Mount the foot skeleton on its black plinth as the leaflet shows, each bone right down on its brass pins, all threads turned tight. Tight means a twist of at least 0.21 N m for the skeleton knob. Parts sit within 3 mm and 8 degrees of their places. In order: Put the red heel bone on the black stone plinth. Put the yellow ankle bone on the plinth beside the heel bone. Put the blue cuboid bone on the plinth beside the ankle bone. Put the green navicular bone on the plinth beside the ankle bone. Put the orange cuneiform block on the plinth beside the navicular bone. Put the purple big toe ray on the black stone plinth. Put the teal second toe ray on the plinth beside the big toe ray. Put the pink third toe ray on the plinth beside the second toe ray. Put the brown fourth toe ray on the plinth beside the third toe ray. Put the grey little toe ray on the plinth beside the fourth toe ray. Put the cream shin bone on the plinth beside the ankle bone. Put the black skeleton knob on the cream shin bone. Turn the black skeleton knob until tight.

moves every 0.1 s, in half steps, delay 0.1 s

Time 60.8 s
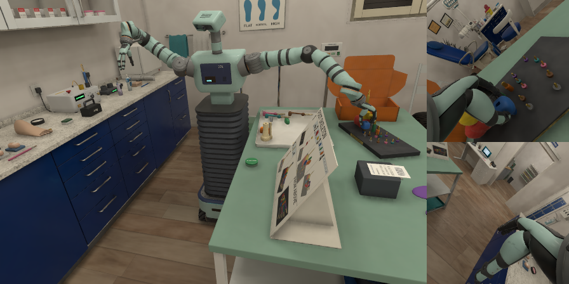C526 R383548606500600500472500404081t513490603i518589604m503590605e388523700 L677630542500600500400500497028t512483604i518442605m504442604e621551601

L500506502
L500508502
L500510502
L502512502
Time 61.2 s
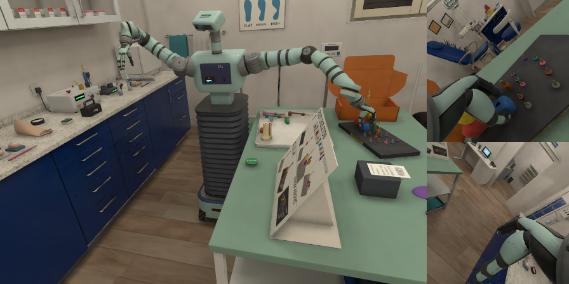C526 R382549606500600500472500404081t513490603i518589604m503590605e388523700 L677632543500600500400500497028t512483604i518442605m503442604e621553600

L502498500t502484496m500505498
hold
L502498502500500502500
L502498502
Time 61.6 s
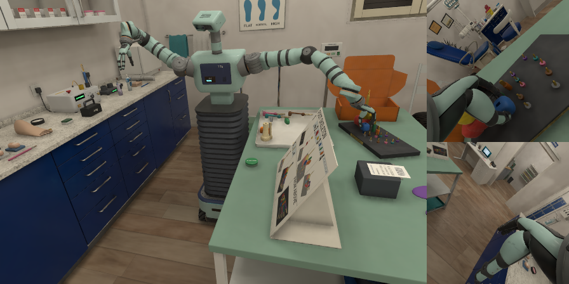C526 R383549606500600500472500404081t513490603i518589604m503590605e388523700 L677632542500600500400500497028t513483604i518442605m503442604e621553600

L502498502
hold
hold
L503500503499500504500
L503502505499500506500
